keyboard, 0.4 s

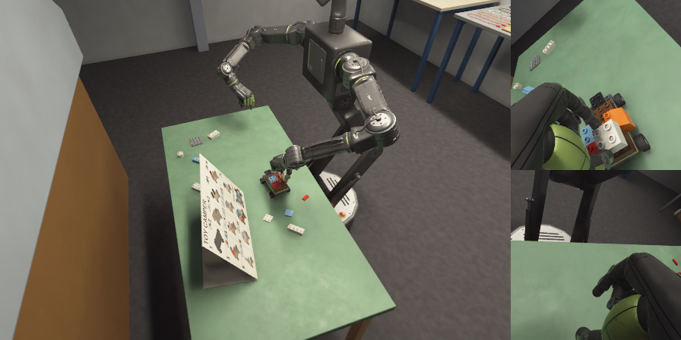R -93 898 1429, -1 100 0, 90 1 -43, 26, tips 15 19 125, 15 75 125, 6 44 74, -10 40 66, -22 39 60. L 75 912 908, 0 100 1, 41 1 -91, 14, tips 16 -27 124, 16 -67 125, 7 -45 62, -10 -43 56, -22 -42 51. Base. Camera 1773, -3 69 72, 100 5 0

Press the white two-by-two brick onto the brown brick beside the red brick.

L> d2 f10 s1 x14
